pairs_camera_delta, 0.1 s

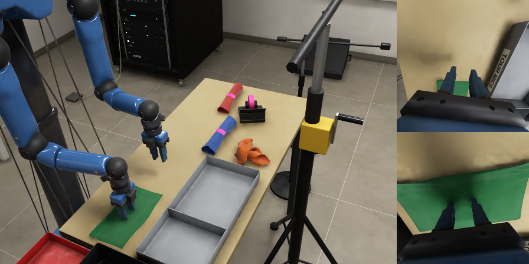R -265 300 1531, 6 80 60, 43 -57 70, 39. L -155 100 1636, 13 81 57, 88 17 -45, 32. Base. Camera 1165, -6 -80 -60

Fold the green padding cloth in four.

R: position x=+0 y=+3 z=+2 grip=+1 | L: position x=+0 y=+0 z=+0 | base forward=+0 left=+0 turn_left=+0.0
